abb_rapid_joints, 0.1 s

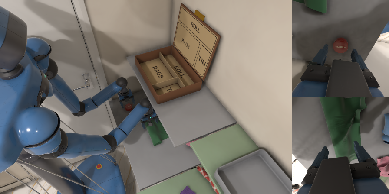R joints -30 26 73 -2 -95 -60, 541 41 56, 7 0 -100, 100 0 7, 84. L joints 8 3 106 1 -105 -98, 456 268 55, 6 -1 -100, -100 0 -6, 76. Torso joints 670. Base. Camera 303 -669 1196, 20 63 -75, 93 -36 -5
T_ROB_R: MoveAbsJ [-29.9,26.2,72.9,-1.9,-95.4,-60.3], vmax, fine, tool0;
T_ROB_R: g_MoveTo 84.2;
T_ROB_L: MoveAbsJ [8.4,2.6,105.7,0.8,-105.2,-98.3], vmax, fine, tool0;
T_ROB_L: g_MoveTo 75.9;
Set_torso [669.6];
Set_base [0.0,0.0,0.0];

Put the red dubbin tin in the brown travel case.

T_ROB_R: MoveAbsJ [-29.8,26.2,72.5,-1.9,-95.0,-60.2], vmax, fine, tool0;
T_ROB_L: MoveAbsJ [8.4,2.6,105.4,0.8,-105.0,-98.3], vmax, fine, tool0;
Set_base [-0.1,0.0,0.0];
